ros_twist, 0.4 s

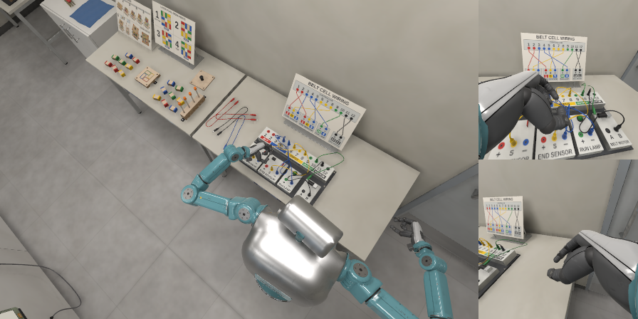R 379 -322 1063, 6 70 -71, 100 -9 -1, 8, tips 15 30 124, 16 64 126, 6 43 74. L 379 322 1061, 7 -70 -71, -100 -9 -1, 9, tips 17 -30 106, 17 -65 108, 6 -43 74. Base. Camera -96 -2 2387, 26 32 -91, 54 -83 -13

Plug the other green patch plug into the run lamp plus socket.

right_twist: {linear: {x: 0.000, y: 0.000, z: 0.000}, angular: {x: 0.00, y: 0.00, z: 0.00}}
right_gripper: {position: 0.008}
right_thumb: {thumb_x: 0.000, thumb_y: 0.000, thumb_z: 0.000}
right_index: {index_x: 0.000, index_y: 0.000, index_z: 0.000}
right_middle: {middle_x: 0.000, middle_y: 0.000, middle_z: 0.000}
left_twist: {linear: {x: 0.000, y: 0.000, z: 0.000}, angular: {x: 0.00, y: 0.00, z: 0.00}}
left_gripper: {position: 0.010}
left_thumb: {thumb_x: 0.000, thumb_y: 0.000, thumb_z: 0.000}
left_index: {index_x: 0.000, index_y: 0.000, index_z: 0.000}
left_middle: {middle_x: 0.000, middle_y: 0.000, middle_z: 0.000}
cmd_vel: {linear: {x: -0.013, y: 0.216}, angular: {z: 0.324}}
